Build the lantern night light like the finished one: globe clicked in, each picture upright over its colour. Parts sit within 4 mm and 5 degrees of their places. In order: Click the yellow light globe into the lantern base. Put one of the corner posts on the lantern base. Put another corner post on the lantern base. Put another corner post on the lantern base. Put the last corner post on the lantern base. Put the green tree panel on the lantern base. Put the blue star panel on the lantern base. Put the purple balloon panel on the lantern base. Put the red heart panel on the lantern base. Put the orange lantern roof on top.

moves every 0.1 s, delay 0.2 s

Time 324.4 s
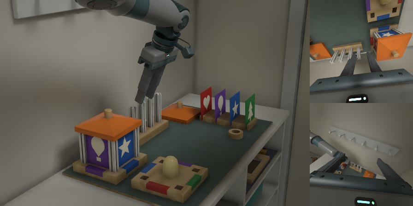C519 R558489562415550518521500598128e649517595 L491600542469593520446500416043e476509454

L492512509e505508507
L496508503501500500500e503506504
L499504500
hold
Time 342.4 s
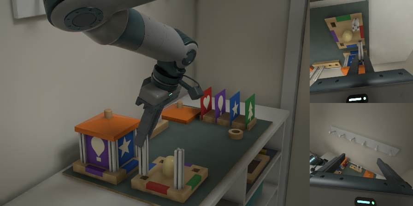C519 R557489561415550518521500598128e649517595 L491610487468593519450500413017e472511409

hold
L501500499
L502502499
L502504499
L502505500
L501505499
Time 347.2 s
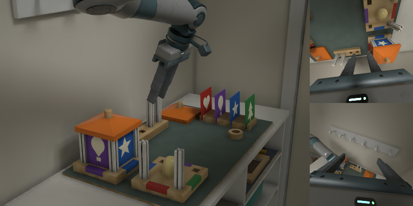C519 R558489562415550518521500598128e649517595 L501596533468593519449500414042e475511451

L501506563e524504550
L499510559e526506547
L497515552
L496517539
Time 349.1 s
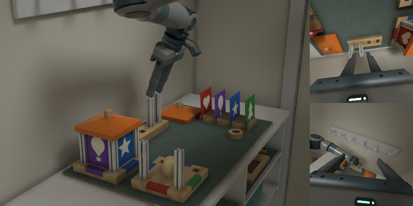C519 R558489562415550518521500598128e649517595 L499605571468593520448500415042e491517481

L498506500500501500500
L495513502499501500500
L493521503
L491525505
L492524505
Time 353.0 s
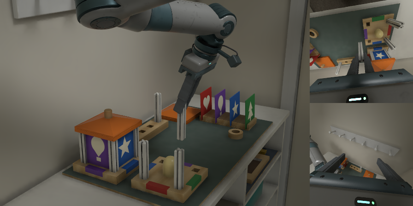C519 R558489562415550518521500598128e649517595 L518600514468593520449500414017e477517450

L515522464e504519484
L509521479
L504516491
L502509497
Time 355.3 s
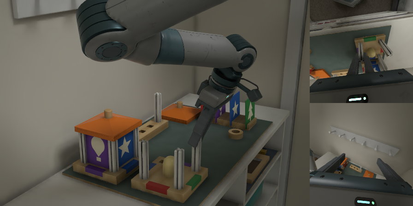C519 R558489562415550518521500598128e649517595 L526615496467593519449499414017e480530439

L501504500
L501502499
hold
hold
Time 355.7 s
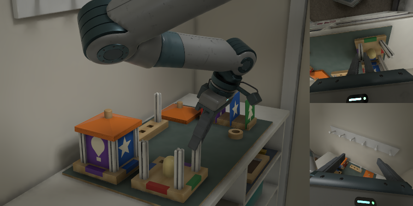C519 R558489562415550518521500598128e649517595 L526617496467593518449499414017e480531439

L501499500
hold
hold
hold
L501499499500500500525
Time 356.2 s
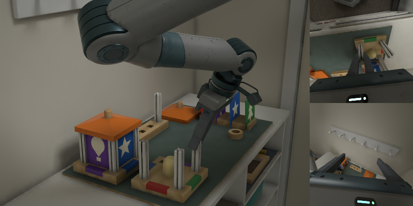C519 R558489562415550518521500598128e649517595 L526617496467593518449499414017e480531439

hold
hold
hold
hold
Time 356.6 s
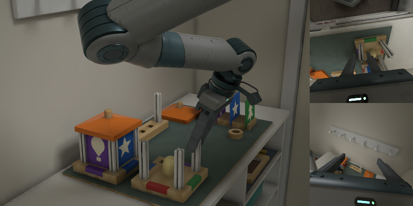C519 R558489562415550518521500598128e649517595 L526617496468593518449499414042e480531439

hold
hold
hold
hold
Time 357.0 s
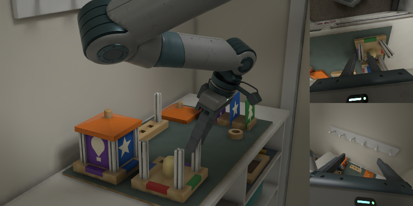C519 R558489562415550518521500598128e649517595 L526617496468593518449499414042e480531439

L503495498
L505489497501500500500
L508478495
L511470495
L510467502e498489514
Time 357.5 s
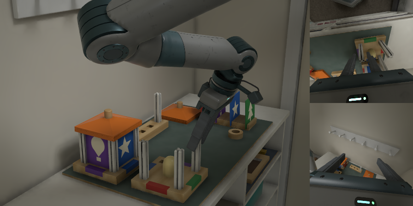C519 R558489562415550518521500598128e649517595 L527616496468593519449500414042e480531439

L506470513e499487521
L500475530e499484528
L494479544e501484532
L490484553e502482534
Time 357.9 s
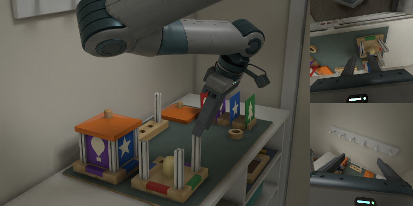C519 R558489561415550518521500598128e649517595 L530605497468593519449500414042e479528443

L488487557
L487490559
L487492559501501500500
L486494559e509490531
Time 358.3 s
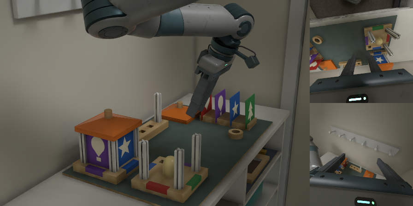C519 R558489562415550518521500598128e649517595 L526599515468593519449500414042e480522454

L485495559e511491532
L484497559e512491532
L484498559501501501500e514494532
L484500558e516496532
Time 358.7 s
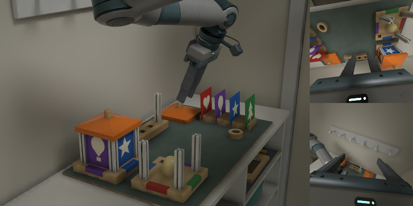C519 R558489562415550518521500598128e649517595 L521597537468593519449500414042e483518466

L483502558e518497532
L483506557
L482508556502501500500
L483513550
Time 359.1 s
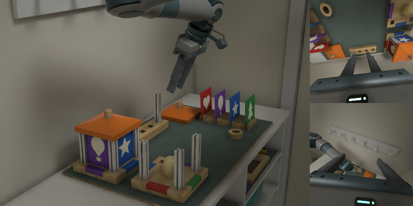C519 R558489562415550518521500598128e649517595 L515597558467593519448499414042e489516478

L483516541
L487517526
L491515513e511506510
L495510503
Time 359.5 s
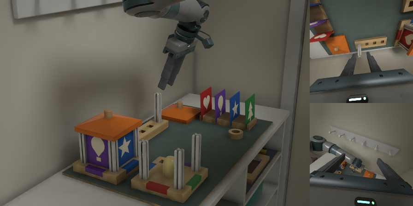C519 R558489562415550518521500598128e649517595 L508601578468593520448500415042e497518488

hold
hold
L501499499
hold
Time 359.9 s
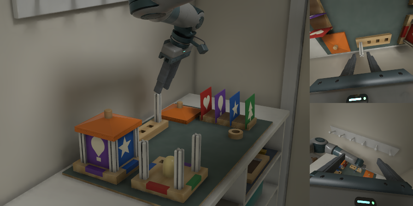C519 R558489562415550518521500598128e649517595 L506606581468592520448501415042e499519490

hold
hold
L498505500
L495512502500500501500
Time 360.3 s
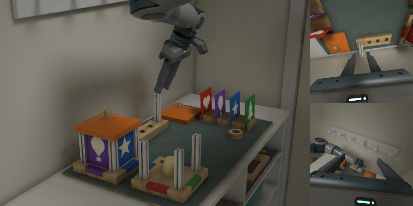C519 R558489562415550518521500598128e649517595 L506606581468592521448501415042e499519490

L492520503
L491524504
L491523504
L493518503
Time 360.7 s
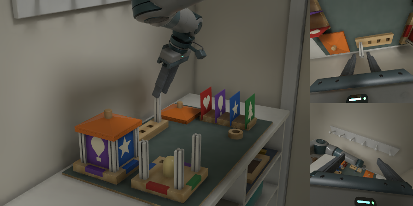C519 R558489562415550518521500598128e649517595 L504611583467592520448500415042e501522491

L496511502500501500500
hold
L500501500
L500499499
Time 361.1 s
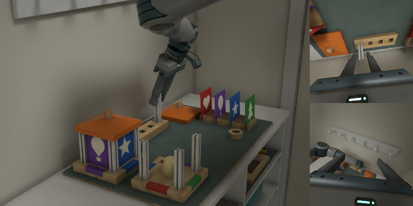C519 R558489562415550518521500598128e649517595 L501618584467592520447500415042e504526492

hold
L500499499500500500460
L500499499500500500460
L500499499500500500466
hold
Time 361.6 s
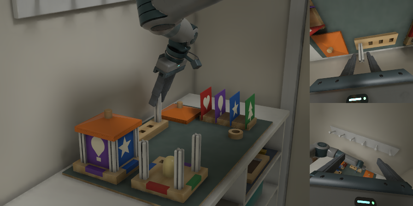C519 R558489562415550518521500598128e649517595 L501618584467592520447500415034e504526492

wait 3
L501498498
L501496498
L500492499
L500487499
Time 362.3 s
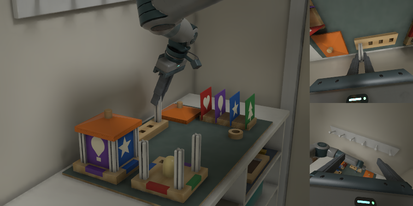C519 R558489562415550518521500598128e649517595 L501618584467592520447500415017e504526492

L500481499
L502476497e493486500
L505469489e487482495
L510464479e481481488
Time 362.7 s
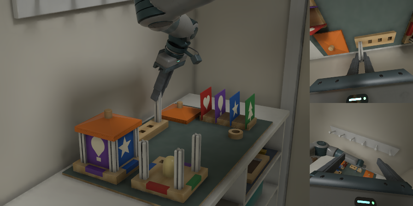C519 R558489562415550518521500598128e649517595 L501613584467592521447500415017e503524492

L515461468500499500500e477482481
L519462460e476483478
L520464453e477484477
L520467450499499500500e478485475
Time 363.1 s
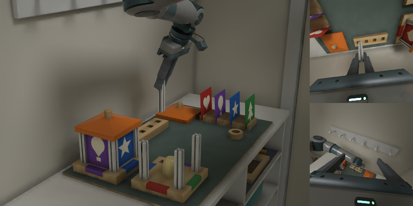C519 R558489562415550518521500598128e649517595 L506599574467592521447500415017e493516485

L517470447e479487473
L515472445e480489472
L510476442e479490467
L505480440499499500500e480491465
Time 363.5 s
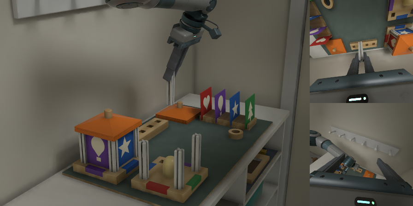C519 R558489562415550518521500598128e649517595 L512589558466592521448500415017e487512477

L498486439
L493491438
L488500439499499499500
L485510441
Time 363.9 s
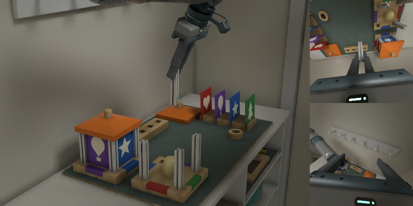C519 R558489562415550518521500598128e649517595 L512581534466592521448500414017e477508460

L484524447499499500500e489507450
L484535455
L488545466499499500500
L491550477
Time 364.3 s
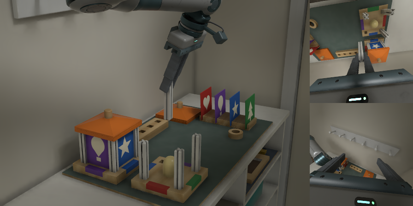C519 R558489561415550518521500598128e649517595 L507587517466592520449500414017e473509444

L496547487500499500500e505522488
L499540493e505518496
L501526497
L501514499
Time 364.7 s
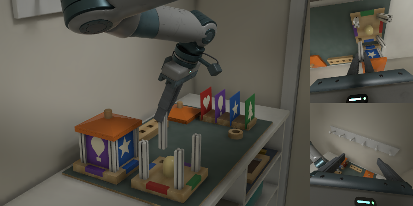C519 R557489561415550518521500598128e649517595 L504604509466592519450500413017e474517434

hold
hold
hold
hold
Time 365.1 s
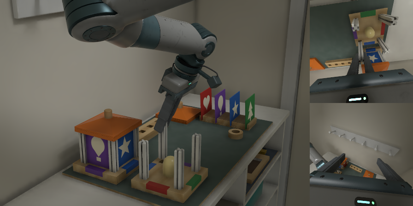C519 R558489561415550518521500598128e649517595 L504610509466592519450500413017e475520434

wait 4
L502500500
L502502501
L501504501
L501505500
L501505500
L501505499
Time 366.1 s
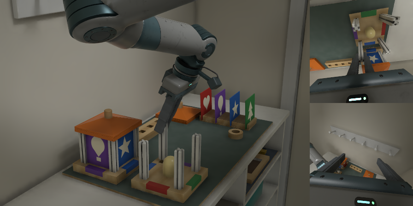C519 R558489562415550518521500598128e649517595 L504611509466592519450500413017e475521435

L501505499
L501505499
L501505500
L501505500
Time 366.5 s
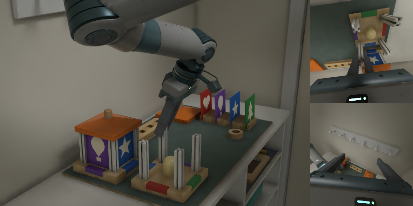C519 R558489561415550518521500598128e649517595 L504613509466592519450500413017e476522435

L501505500
L501505500
L501505500
L502505500
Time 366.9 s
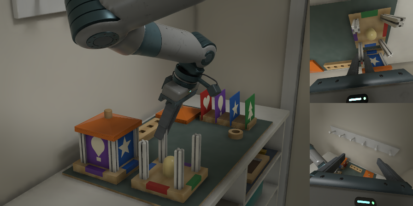C519 R558489561415550518521500598128e649517595 L504616509466592519450500413017e476523435

L502504500
hold
L501499500
hold
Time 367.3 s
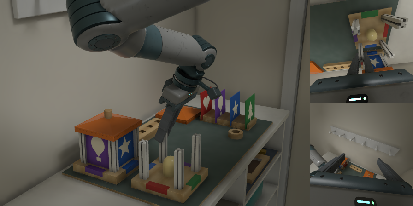C519 R558489561415550518521500598128e649517595 L504617509466592519450499413017e477524435

hold
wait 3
L501499500501500500525
hold
hold
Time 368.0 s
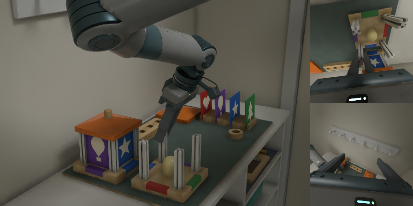C519 R558489561415550518521500598128e649517595 L504617509466592519450499413017e477524435

L501499499
hold
hold
hold
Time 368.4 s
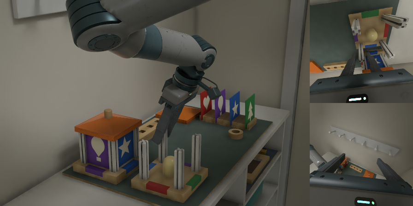C519 R558489562415550518521500598128e649517595 L504617509466592519450500413042e476524435

hold
L502497499
L504492498
L506485497
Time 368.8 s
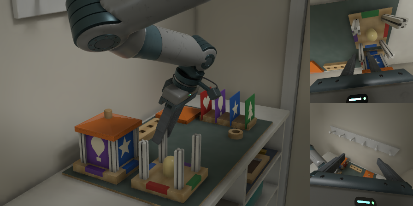C519 R558489562415550518521500598128e649517595 L504617509466592520450500413042e476524435

L511473495
L515462494500501500500
L524457502500506500500e496484512
L531459512500511500500e498485523
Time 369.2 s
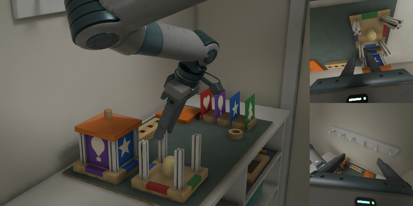C519 R558489562415550518521500598128e649517595 L506612508466592520450500413042e476523434

L536468523500516500500e501488532
L536476529500520500500e503490534
L535483532500522500500
L535487534500522499488
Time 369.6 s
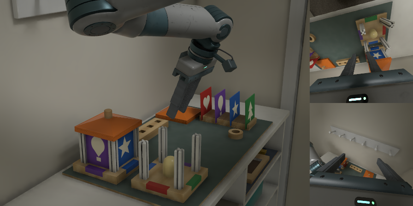C519 R558489561415550518521500598128e649517595 L517597513470592525438501422042e475517444

L536490534501522499500
L535492536501522499500e508493533
L535494536501522499500e509492533
L534495536500522499500e510492533
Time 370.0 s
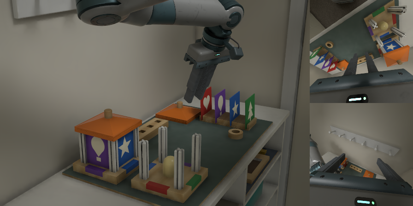C519 R558489562415550518521500598128e649517595 L528593524477592531420501440030e477516453

L534497536500522499500e511495531
L534499536500523499500e511494530
L533500536501523499500e513493530
L533501535501522498500e514493530
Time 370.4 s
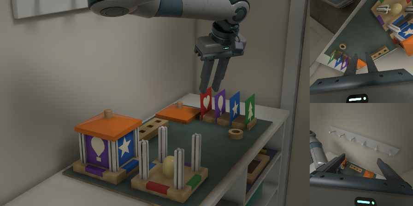C519 R558489562415550518521500598128e649517595 L542592539489592537405502467030e482513468

L533502535500522498500
L533504536500522499500
L533506536500522499500
L533507535501522499500
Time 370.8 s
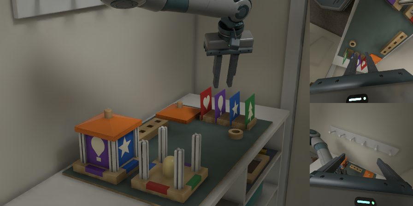C519 R558489562415550518521500598128e649517595 L553592551500592538400504492030e486511476

L532509534501522499500e522497530
L531511533500522499500
L530514533500522499500
L530517532500522499500
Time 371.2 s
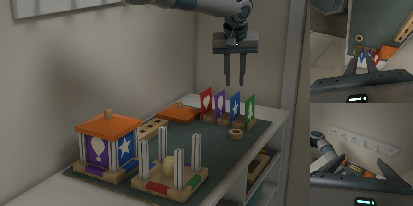C519 R558489562415550518521500598128e649517595 L565595564512592536402505520030e494510488

L528523530500519499500
L524527527500514499500
L517525519501508500500
L510519510501503500500
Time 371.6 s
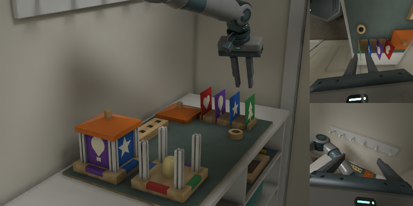C519 R558489562415550518521500598128e649517595 L576602577522593531411506546030e504511499

L504510503501501500500
hold
hold
hold
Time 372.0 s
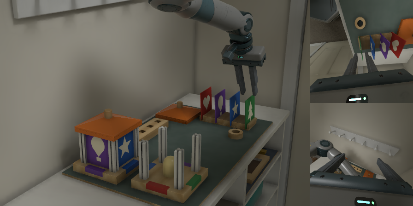C519 R558489562415550518521500598128e649517595 L580610582525592529415507552030e511517503

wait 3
L500499498
hold
L499499498
hold
L500499498
